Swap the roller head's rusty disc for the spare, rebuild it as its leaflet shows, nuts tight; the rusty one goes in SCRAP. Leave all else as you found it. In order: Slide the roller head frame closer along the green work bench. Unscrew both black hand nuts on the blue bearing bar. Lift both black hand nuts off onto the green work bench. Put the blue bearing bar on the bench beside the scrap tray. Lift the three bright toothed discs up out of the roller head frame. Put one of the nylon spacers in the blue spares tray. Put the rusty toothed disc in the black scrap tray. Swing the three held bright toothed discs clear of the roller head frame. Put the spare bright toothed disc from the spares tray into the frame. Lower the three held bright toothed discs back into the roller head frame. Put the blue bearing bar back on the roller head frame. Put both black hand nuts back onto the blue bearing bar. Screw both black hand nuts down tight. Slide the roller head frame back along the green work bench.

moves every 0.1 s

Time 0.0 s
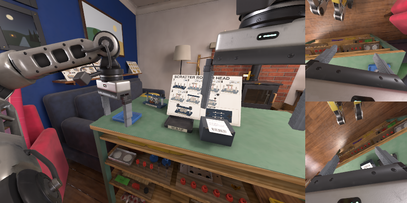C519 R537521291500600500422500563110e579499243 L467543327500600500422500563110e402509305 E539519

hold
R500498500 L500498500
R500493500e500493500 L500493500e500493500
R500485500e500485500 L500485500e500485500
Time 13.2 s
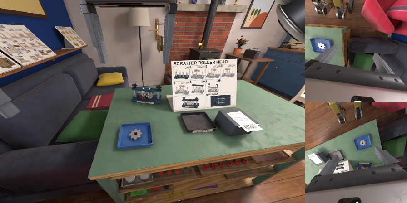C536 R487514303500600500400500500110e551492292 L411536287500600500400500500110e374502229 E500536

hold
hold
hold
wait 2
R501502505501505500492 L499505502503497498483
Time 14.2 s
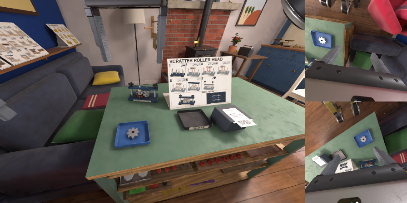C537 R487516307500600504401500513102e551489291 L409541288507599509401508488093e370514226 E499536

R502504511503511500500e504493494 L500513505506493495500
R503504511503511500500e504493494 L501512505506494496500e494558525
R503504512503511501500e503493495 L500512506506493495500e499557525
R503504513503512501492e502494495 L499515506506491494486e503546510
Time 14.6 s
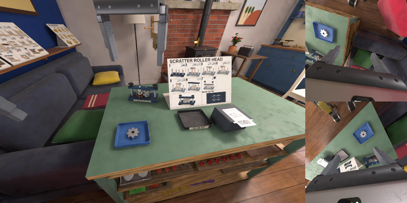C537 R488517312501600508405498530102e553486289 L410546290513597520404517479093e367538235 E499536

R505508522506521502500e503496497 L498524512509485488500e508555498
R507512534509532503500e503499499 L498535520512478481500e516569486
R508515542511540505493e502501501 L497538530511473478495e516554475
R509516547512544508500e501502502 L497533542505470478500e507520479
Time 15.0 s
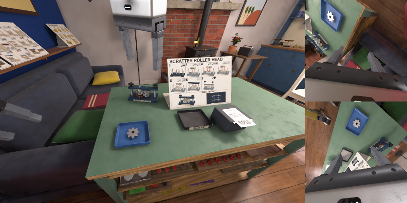C537 R491522326503598519427489568087e554485288 L409560299528587540422545456074e373563230 E499536

R511516548513545510492 L498525550498471480500
R510516546513543511500 L500518552494474484500
R508514542512538511492 L502513548493477488500
R506510530510527509500 L503507535495484492500
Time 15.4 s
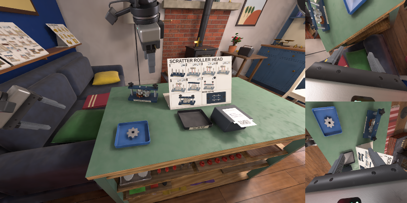C537 R495529346505594535485466593071e553487290 L409569320531583547459556428074e369552232 E499536

R504507519507517507500 L503502521498490495497e493454506
R503505513505513505500 L505500515499493496500e496436501
R503504513504512505500 L503500514499493497500e502424503
R503504514504511505500 L501500515498492497500e507442510
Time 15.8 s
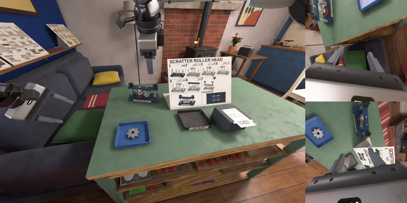C537 R497532353506591541510458590071e553489291 L410570328530582548472556422071e368525234 E499536

R503505514504512505500 L503501515498492497500e508464515
R502505514505513505492 L504501516498493497500e509471518
R505508525508521511500 L510499524498489495500e515465527
R509513540512533518492 L519497537498483493495e524460540
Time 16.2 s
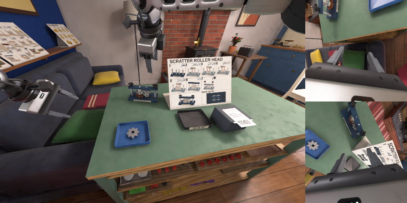C537 R498534362506588548536453581063e553490292 L413570336529582549487554417071e373510243 E499536

R511517549515540523500 L525497545498480492500
R510518550516540525496 L527497546498479491497
R508521547515537526500 L527496545498479491500
R506527543513533525500 L527495545499480491497
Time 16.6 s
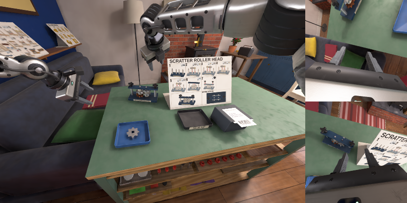C537 R503542383509578562587464533051e548498297 L424569356523581554520550416063e388496264 E499536

R502536537510528522500 L527495545500480490500e532496538
R498542529507522519500 L526495545500479490497e527507536
R496545524504518516500 L525496544500480490500e525513534
R496545522503516514500 L526496543500481490497e519525533
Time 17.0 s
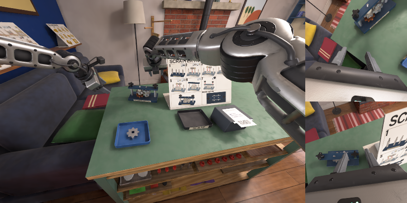C537 R503560396510574566599491496051e541513302 L436568375518578559551544426057e400498280 E499536

R497533515502511510500 L524496540500482490500e510539530
R498515506 L514496528501486493500e504535520
L503497512501493497500e501517508
R499499499500500500500 L500497503e500504501
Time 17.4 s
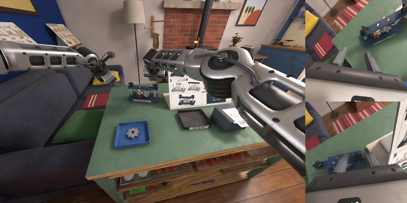C537 R502569400510574567599500486051e536521303 L443567387515577562569537438054e403511289 E499536

hold
hold
hold
L499499500
L496498499
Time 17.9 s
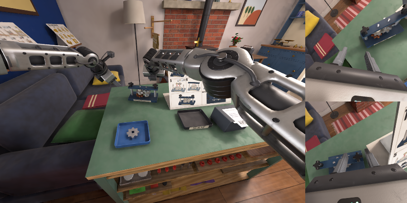C537 R502568400510574567599500486051e536521303 L443566387515577563569538438054e403511289 E499536

L489495497500498501500
L479491494500496502500
L469487491500494502500
L460484486500492502500
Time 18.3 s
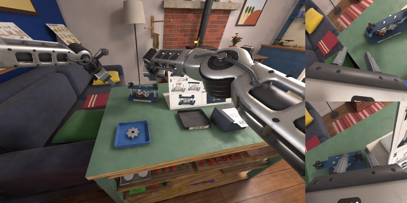C537 R502568400510574567599500486051e536521303 L435562385509577563571539442054e399508285 E499536

L453481481500490502500
L448480476500488502500
L445481470500487501500
L445484465500486500500
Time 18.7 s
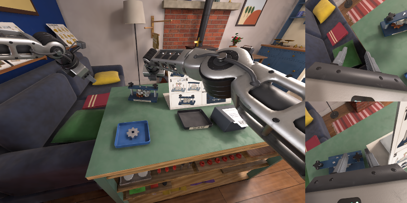C537 R502568400510574567599500486051e536521303 L415555376498576565578541453054e388504272 E499536

L448488460499486498500
L453494456499486496500
L461500454499486494500e475512456
L471505455499487493500e478518458
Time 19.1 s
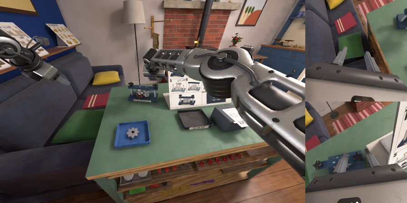C537 R502568400510574567599500486051e536522303 L392551355488577563589536473054e376507253 E499536

L483509457500489491500e481525461
L494513461500491490500e484530465
R500500500 L504514467500493490500e488534474
L513514473500495490500e491537481
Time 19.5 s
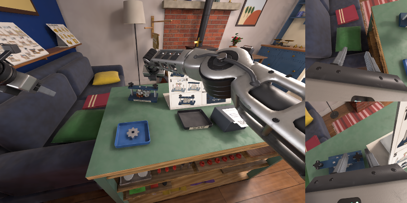C537 R502568400510574567599500486051e536522303 L388555339490578562596523486054e369520237 E499536

L520513478501497490500e494538486
L525511482502499490500e497537491
Re500500500 L528508487502500491500e499533496
L528504490502501492500e501530501
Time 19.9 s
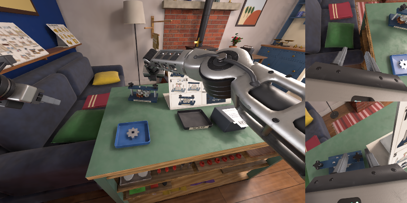C537 R502569400510574567599500486051e536522303 L399560330500577564599509489054e367537233 E499536

L527501493503502494500e502525503
L523502494502502495500e503520505
L518500496502502496500e503515504
L512499498501501497500e502510504
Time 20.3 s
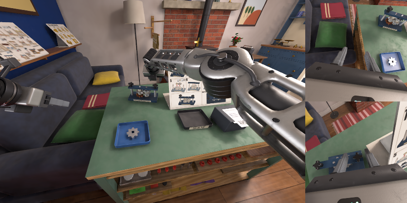C537 R502568400510574567599500486051e536522303 L409561328508574567599501487054e368546235 E499536

L506500499e501505503
Le500501501
hold
hold
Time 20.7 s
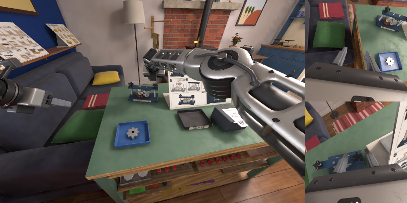C537 R502568400510574567599500486051e536522303 L411560327509574567599500486054e368547235 E499536

L505505508500500500496e500496507
L510510516e503505518
L512511519e507518525
L513512519
